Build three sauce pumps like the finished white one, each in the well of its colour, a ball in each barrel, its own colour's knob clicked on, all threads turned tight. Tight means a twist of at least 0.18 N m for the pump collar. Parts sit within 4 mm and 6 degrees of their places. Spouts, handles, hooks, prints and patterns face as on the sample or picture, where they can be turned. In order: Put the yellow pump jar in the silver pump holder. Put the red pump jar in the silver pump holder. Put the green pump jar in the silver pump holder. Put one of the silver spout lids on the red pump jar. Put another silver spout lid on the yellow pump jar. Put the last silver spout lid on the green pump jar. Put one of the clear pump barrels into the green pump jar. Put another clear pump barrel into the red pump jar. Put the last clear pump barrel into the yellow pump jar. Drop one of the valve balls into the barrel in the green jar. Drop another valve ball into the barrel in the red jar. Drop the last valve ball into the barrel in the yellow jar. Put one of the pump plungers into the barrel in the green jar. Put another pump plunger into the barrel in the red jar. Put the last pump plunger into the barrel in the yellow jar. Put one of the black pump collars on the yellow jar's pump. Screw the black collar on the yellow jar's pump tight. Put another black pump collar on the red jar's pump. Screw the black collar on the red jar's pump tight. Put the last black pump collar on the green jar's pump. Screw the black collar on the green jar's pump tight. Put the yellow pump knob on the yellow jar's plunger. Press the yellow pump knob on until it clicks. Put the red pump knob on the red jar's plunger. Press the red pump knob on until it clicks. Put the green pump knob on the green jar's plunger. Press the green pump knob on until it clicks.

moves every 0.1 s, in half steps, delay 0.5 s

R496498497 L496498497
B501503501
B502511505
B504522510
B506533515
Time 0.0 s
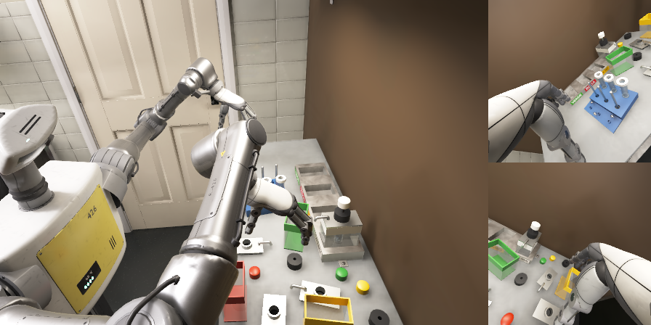C535 R510625368500600500599500483104t509490633i525612635m507613635r489613631e470585287 L485629498500600500401500517104t509510633i525388635m507387635r489387631e396634525

L500502508 B507543519
B508551522
R498498502 B509557525
B510560527
B511562528
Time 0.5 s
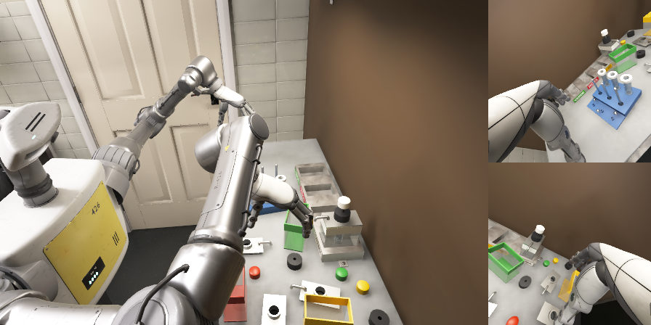C535 R513625378500600500599500485104t509490633i525612635m507613635r489613631e475585297 L484629507500600500401500515104t509510633i525388635m507387635r489387631e395634533

B510561527
B510558526
B509552523
B508545520
B506537516
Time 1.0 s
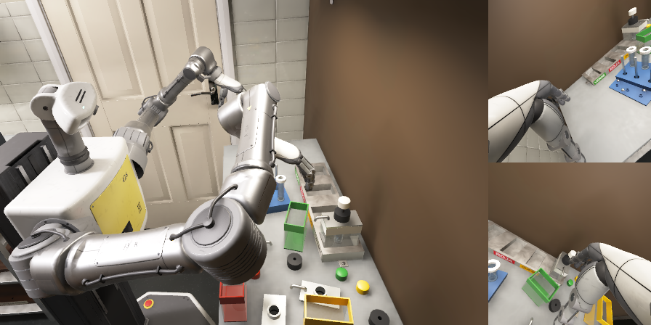C535 R521625420500600500600500494104t509490633i525612635m507613635r489613631e491585335 L481629546500600500400500506104t509510633i525388635m507387635r489387631e390634563

B504527512
B503515507
hold
hold
hold
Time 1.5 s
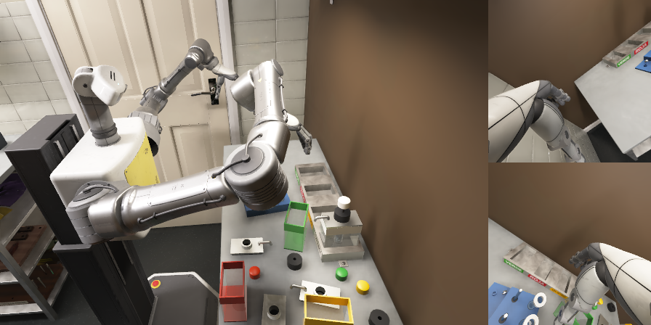C535 R526625457500600500600500502104t509490633i525612635m507613635r489613631e501585368 L476629579500600500400500498104t509510633i525388635m507387635r489387631e383634589

hold
hold
hold
hold
hold
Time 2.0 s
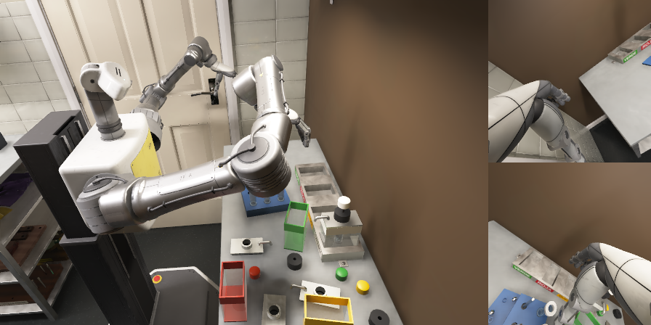C535 R526625461500600500600500503104t509490633i525612635m507613635r489613631e503585374 L475628582500600500400500497104t509510633i525388635m507387635r489387631e382634592

hold
hold
hold
hold
hold
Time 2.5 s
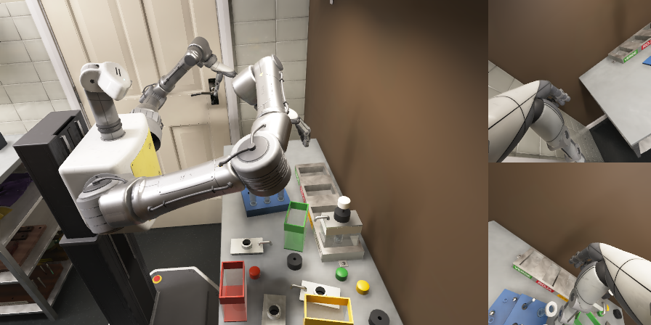C535 R526625462500600500600500503104t509490633i525612635m507613635r489613631e503585374 L475629583500600500400500497104t509510633i525388635m507387635r489387631e382634592

Re501498503 L497498497e498496499
Re504496501 Le496494499
R497500497e504494501 Le494494498
Re504494501 Le495494496
Re504492501 Le495492496
Re506490502 L499498497e493490495
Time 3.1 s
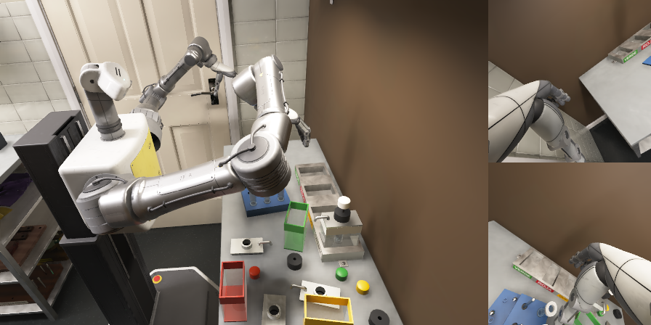C535 R526625462500600500600500503104t509490633i525612635m507613635r489613631e503585374 L475629583500600500400500497104t509510633i525388635m507387635r489387631e382634592

Re506490502 Le491490494
Re506488502 Le491488494
Re506488502 Le490486494
Re506486502 Le490484494
Re506486502 Le488484493
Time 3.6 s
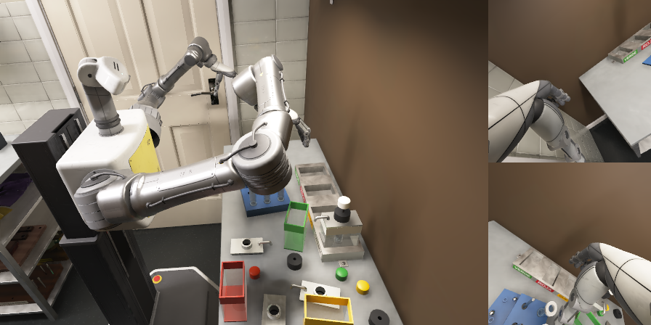C535 R526625462500600500600500503104t509490633i525612635m507613635r489613631e504582374 L475629583500600500400500497104t509510633i525388635m507387635r489387631e380632591

R499500497e506484502 Le488484491
Re506482502 Le488482491
Re506482502 Le488482491
Re506484502 Le489482489
Re506482502 Le489480489
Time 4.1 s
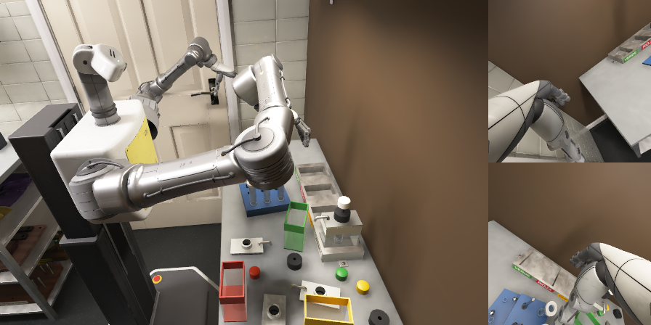C535 R526625462500600500600500503104t509490633i525612635m507613635r489613631e505579373 L475629583500600500400500497104t509510633i525388635m507387635r489387631e377628590

Re505482504 Le487478488
Re505484504 Le489478489
Re505484504 Le490480487
Re503482503 Le490480487
Re503482503 Le490478487
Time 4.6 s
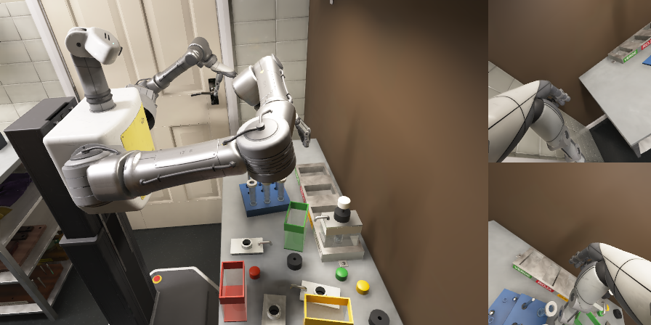C535 R526625462500600500600500503104t509490633i525612635m507613635r489613631e506574373 L475629583500600500400500497104t509510633i525388635m507387635r489387631e374624587

Re503482503 Le492478488
Re503484503 Le492478488
Re502484505 Le493480486
Re502482505 Le493478486
Re502482505 Le493478486
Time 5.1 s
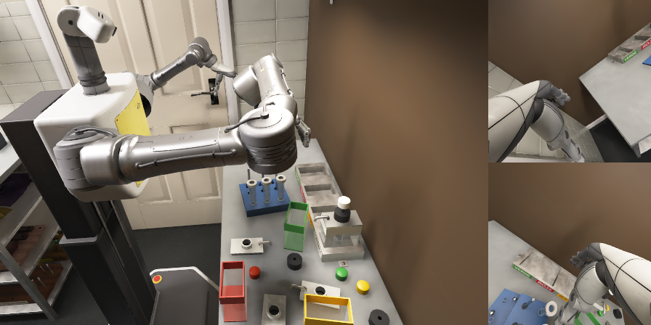C535 R526625462500600500600500503104t509490633i525612635m507613635r489613631e507569374 L475629583500600500400500497104t509510633i525388635m507387635r489387631e371618584

Re500484504 Le494478487
Re500484504 Le494478487
Re500484504 Le496478488
Re500484504 Le496478488
Re500486504 Le497480486
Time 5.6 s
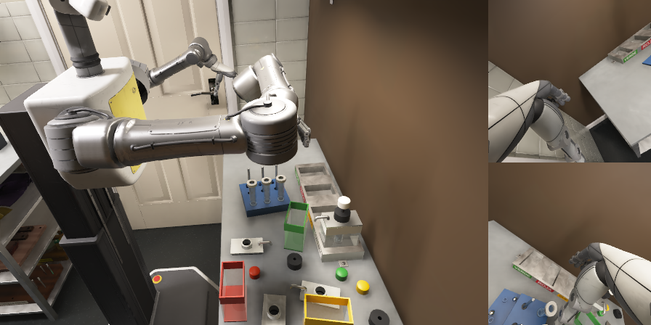C535 R526625462500600500600500503104t509490633i525612635m507613635r489613631e508564374 L475629583500600500400500497104t509510633i525388635m507387635r489387631e368612580

Re500484506 Le497478486
Re500484506 Le497478486
Re499486504 Le499480487
R497496497e499490504 Le500484489
Re499492504 L497496497e501488492
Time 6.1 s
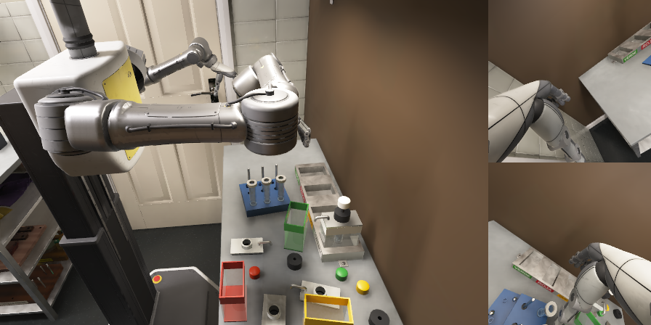C535 R526625462500600500600500503104t509490633i525612635m507613635r489613631e508560375 L475629583500600500400500497104t509510633i525388635m507387635r489387631e367607576

Re499492504 Le502488494
hold
Re499494504 Le503492497
hold
Re499494504 Le503492497
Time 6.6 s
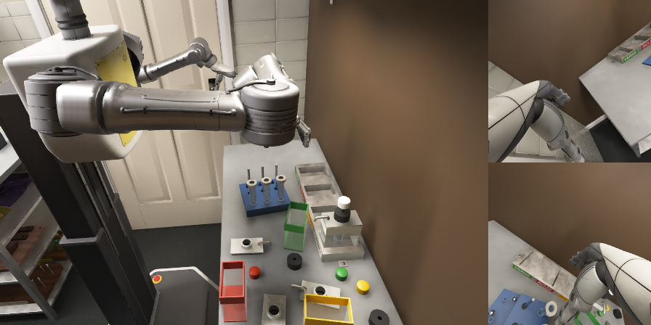C535 R526625462500600500600500503104t509490633i525612635m507613635r489613631e507556375 L475629583500600500400500497104t509510633i525388635m507387635r489387631e365602573

hold
hold
hold
hold
hold
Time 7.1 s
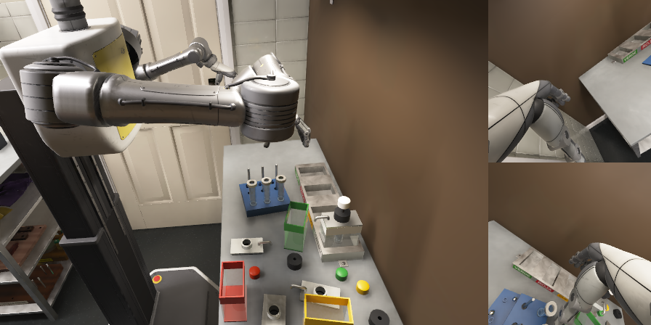C535 R526625462500600500600500503104t509490633i525612635m507613635r489613631e507555375 L474629583500600500400500497104t509510633i525388635m507387635r489387631e365600572

R494498498501500503500
R488502497506502507500
R478510496510506513500e498508488
R468516494515510521500e497508486
R457516494519514529500e496510477
R446516495524518536500e494516465
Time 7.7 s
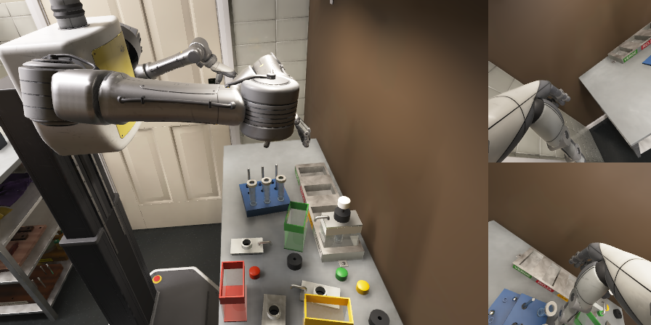C535 R526625462500600500600500503104t509490633i525612635m507613635r489613631e507554375 L475629583500600500400500497104t509510633i525388635m507387635r489387631e365600571

R435514495530524542500e491522458
R430510498534530550500e489524452
R425500500537536558500e485528446
R426486502539544565500e482530439
R429472504543552571500e477530435
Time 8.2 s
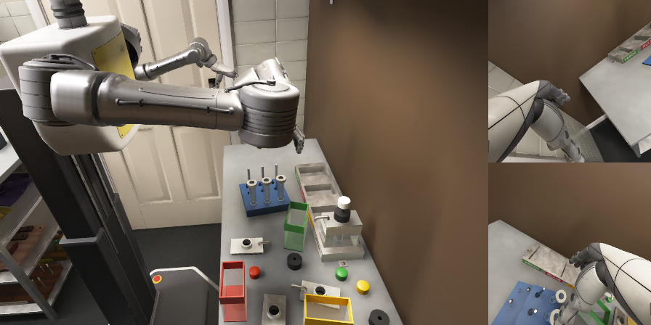C535 R518628462483598512598518496104t509490633i525612635m507613635r489613631e506557370 L474629583500600500400500497104t509510633i525388635m507387635r489387631e365600571

R439456506542560577500e473528429
R457442504542568584500e467530426
R482428501541576590500e462530422
R510418496542582594500e457530420
R540412486540586598500e451530422
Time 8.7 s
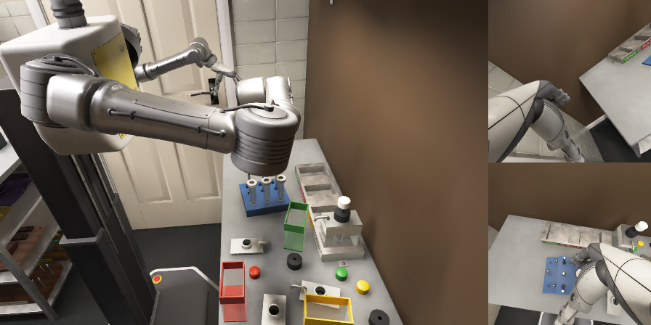C535 R498628464451571551574565481104t509490633i525612635m507613635r489613631e502564355 L474629583500600500400500497104t509510633i525388635m507387635r489387631e365600571

R571410473540590600500e447528423
R600410454540590600500e444524426
R621414434540590598500e441520427
R634422414541588596500e440516430
R640434392543588593500e440512435
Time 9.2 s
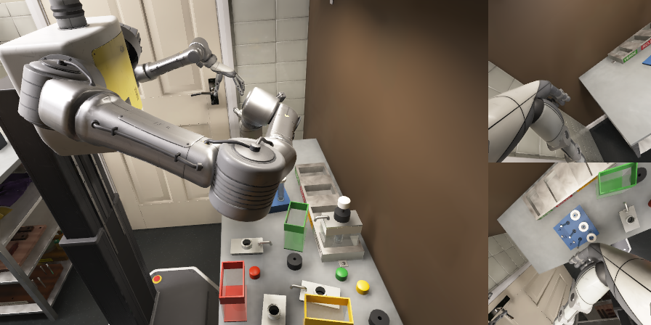C535 R494608467471509595494599488104t509490633i525612635m507613635r489613631e493570336 L474629583500600500400500497104t509510633i525388635m507387635r489387631e365600571

R637450374542584588500e438508439
R626470359539580585500e439506443
R608490349536578583500
R583510346534574582500
R560526350532568582500e442496455
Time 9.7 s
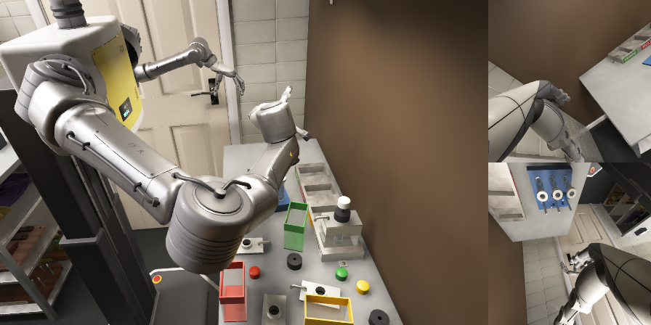C535 R527586452553488584434556550104t509490633i525612635m506613635r489613631e479571318 L474629583500600500400500497104t509510633i525388635m507387635r489387631e365600571

R536542357529564578500
R507556369524558579500e448492464
R488556381521554575500e450484465
R469556395518548572500e453480468
R456556405516542569500e455476471
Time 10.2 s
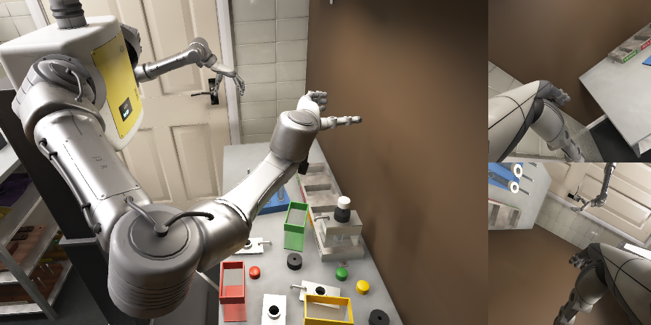C535 R557584413590528533469490594104t509490633i525612635m506613635r489613631e464569304 L474629583500600500400500497104t509510633i525388635m507387635r489387631e365600571

R446552416511538563500e460474475
R439548426507532557500e463476479 L498498499
R437540436505526552500e468478483
R436532444503522546500e470474484
R439526454501518541500e478478489
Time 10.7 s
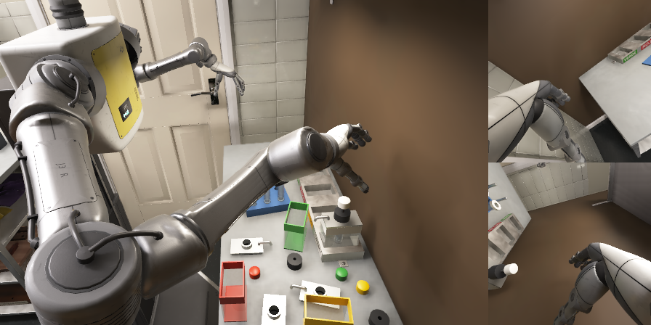C535 R555601382562578506529470591104t509490633i525612635m506613635r489613631e452564295 L474629583500600500400500497104t509510633i525388635m507387635r489387631e365600571

R447520461499514534500e478480489
R454512471500510528500e487486495
R463508479500506522500e491490496
R474504485498504514500
R484502491499502508500
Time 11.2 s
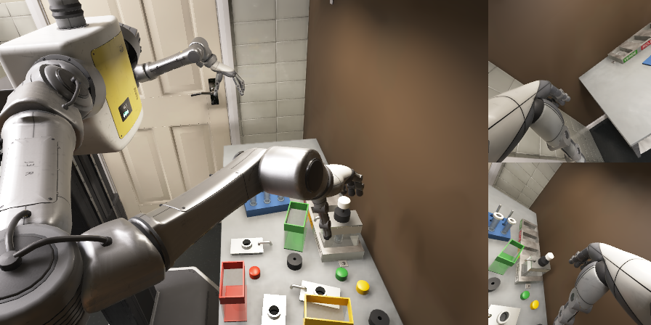C535 R538613364521598501561486578104t509490633i525612635m506613635r489613631e443558291 L475629583500600500400500497104t509510633i525388635m507387635r489387631e365600572

hold
R496498499
hold
hold
hold
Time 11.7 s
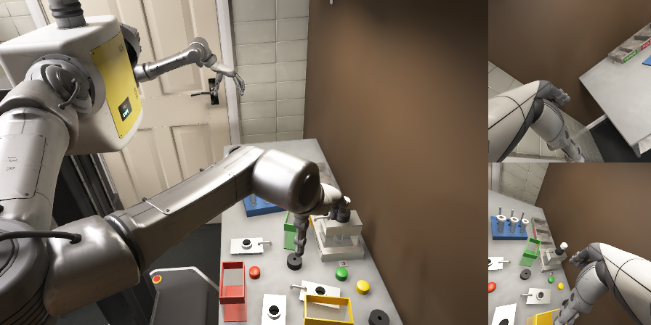C535 R528616358501600500568499573104t509490633i525612635m506613635r489613631e439555289 L474629583500600500400500497104t509510633i525388635m507387635r489387631e365600571

hold
hold
R496496500
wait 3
E497502
E479516
E452536
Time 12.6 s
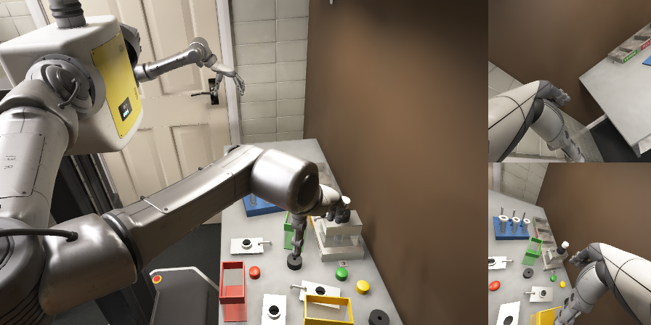C535 R527616358500600500568500573104t509490633i525612635m506613635r489613631e439554289 L475629583500600500400500497104t509510633i525388635m507387635r489387631e365600571

E428554
E423558
E441544
hold
hold
hold
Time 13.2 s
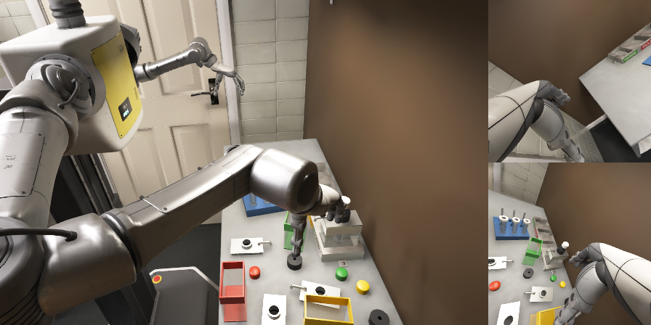C535 R527616358500600500568500573104t509490633i525612635m506613635r489613631e439554289 L475629583500600500400500497104t509510633i525388635m507387635r489387631e365600571

hold
hold
hold
R504524488500490500500t500501500i500499500m500499500r500499500
R509552476500478500500t501504501i500496501m500495500r500495500
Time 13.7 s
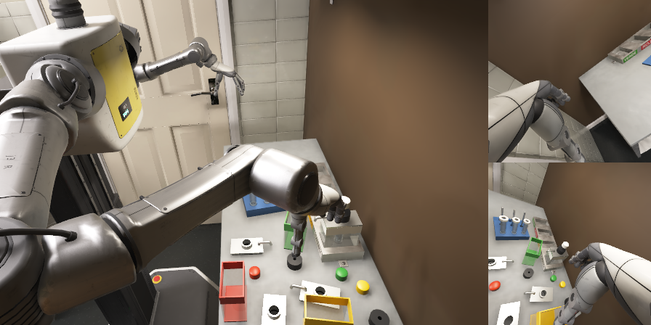C535 R527616358500600500568500573104t509490633i525612635m506613635r489613631e439554289 L475629583500600500400500497104t509510633i525388635m507387635r489387631e365600571

R513572468500468500500t501507500i500493500m500492500r500492500
R515576466500464500500t501509500i500491500m500490500r500490500
R517578467500462500500t502510500i500490500m500490500r500490500
R515578466500460500500t500502500i500499500m500499500r500495500
R515578466498460500500t501517501i500491501m500495500r500495500
R515576466498462498500t500502500i500499500m500498500r500499500
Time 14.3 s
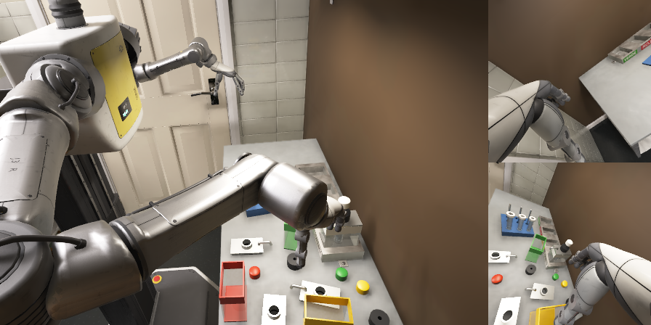C535 R529625354500600500558500582097t509494634i525608636m506608635r489608631e441558290 L474629583500600500400500497104t509510633i525388635m507387635r489387631e365600571

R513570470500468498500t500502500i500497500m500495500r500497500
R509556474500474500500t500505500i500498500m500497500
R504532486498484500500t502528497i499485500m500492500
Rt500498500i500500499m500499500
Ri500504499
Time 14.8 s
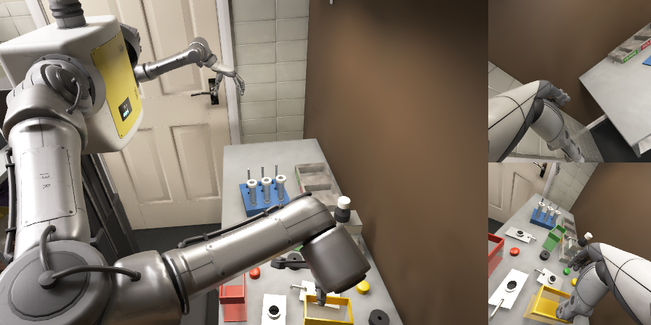C535 R533645345500600500527500596071t512510635i525596636m506598635r489598631e449572296 L475629583500600500400500497104t509510633i525388635m507387635r489387631e365600571

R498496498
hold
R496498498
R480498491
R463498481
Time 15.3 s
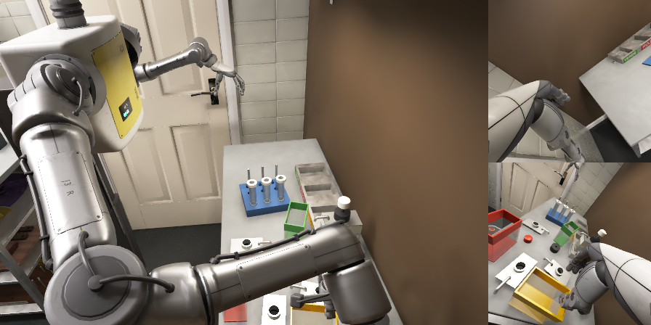C535 R535653342500600500514500599066t512512635i525594635m506594635r489596631e453577300 L475629583500600500400500497104t509510633i525388635m507387635r489387631e365600571

R455498479
R459498479500502500500
R476498487
hold
R498500502
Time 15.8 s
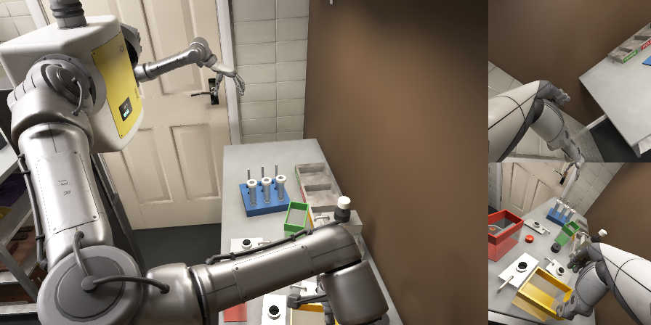C535 R532653340500600500515500599073t511506634i524596635m506595635r489596631e450576298 L475629583500600500400500497104t509510633i525388635m507387635r489387631e365600571

hold
R496502500
R496518500
R498540500500498498500i500497500m500498500r500498500
R498550500t501503500i500494500m500495500r500495500
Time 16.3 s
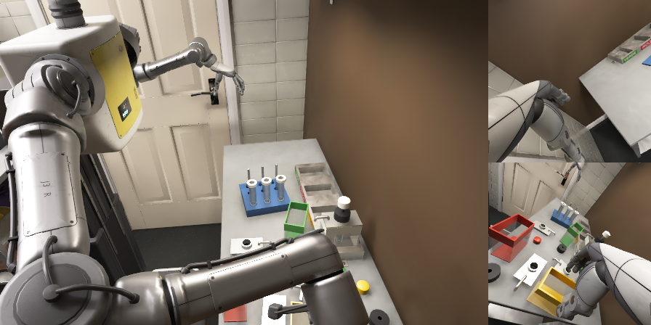C535 R527653338500600500516500599073t511506634i524596635m506595635r489596631e446575296 L475629583500600500400500497104t509510633i525388635m507387635r489387631e365600571

R500546500r500495500
R498528500i500495500m500495500r500495500
R498508500t501503500i500495500m500495500r500495500
Ri500495500m500495500r500495500
Rt501503500i500495500m500495500r500495500
